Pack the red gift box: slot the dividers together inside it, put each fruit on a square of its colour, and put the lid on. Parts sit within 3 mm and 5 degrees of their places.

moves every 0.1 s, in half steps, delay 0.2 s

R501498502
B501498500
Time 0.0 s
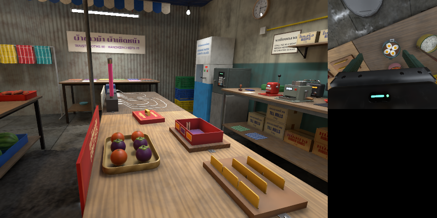C513 R612506274500600500500500400110e690414311

B504494499
B509487499
R499500504 B513480498
B517474497
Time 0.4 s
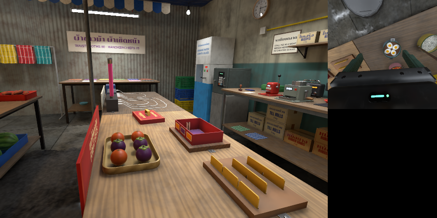C513 R610506276500600500500500400110e688414314

B521468497
B525463497
R499500502 B528458496
B530453495
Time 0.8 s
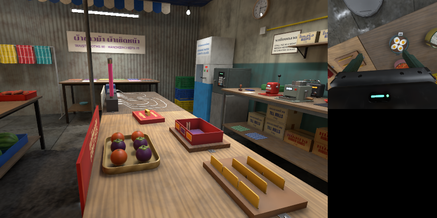C513 R601506291500600500499500400110e679414328

B532450495
B534447494
B536444494
B538442494
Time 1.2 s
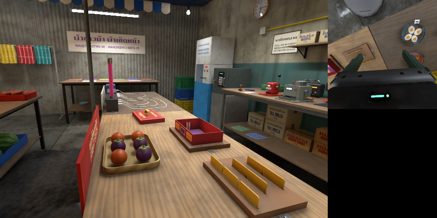C513 R584506319500600500497500400110e665414350

B539441494
B539441494
B538442494
B537443494
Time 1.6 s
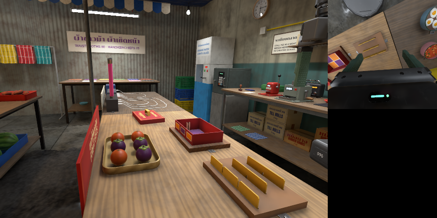C513 R566506347500600500495500400110e648414377

B536445495
B534448495
B532451495
B530455495
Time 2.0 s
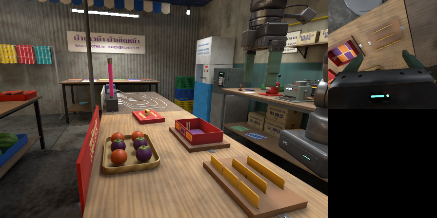C513 R553506371500600500494500400110e633414403

B527459496
B523464497
B519470497
B516476497
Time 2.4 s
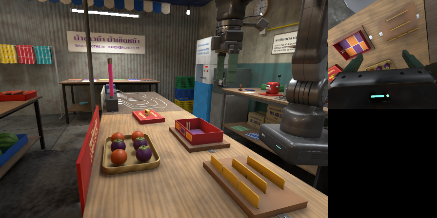C513 R540506394500600500493500400110e622414423

B512482498
B508488499
hold
hold
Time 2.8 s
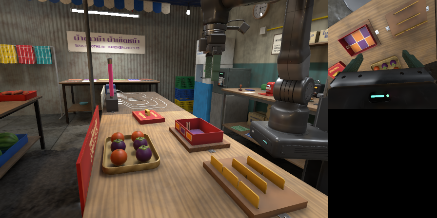C513 R536506402500600500492500400110e617414432

hold
hold
hold
R503508488500510500460
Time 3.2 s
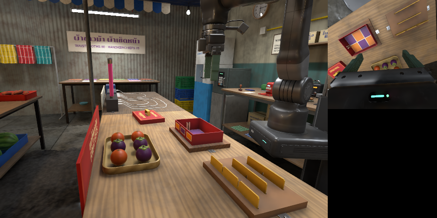C513 R536506401500600500492500400110e617414432

R505516474500522500460
R507524465500530500460
R509528459500534500500
R508532455499536502460
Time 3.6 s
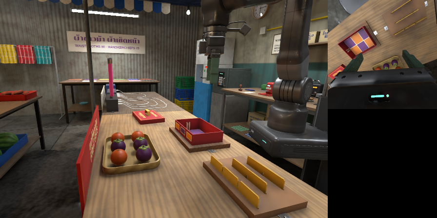C513 R537510396500600500478500402089e615415429

R509532453498536501460
R508530455498538499460
R508530455500538500471
R508530455500536500500
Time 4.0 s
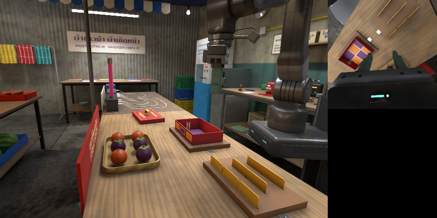C513 R539518384500600500448500414027e612417424

R510530455500536500500
R508530456498538501500
R508534456498538501500
R508536456500536500500
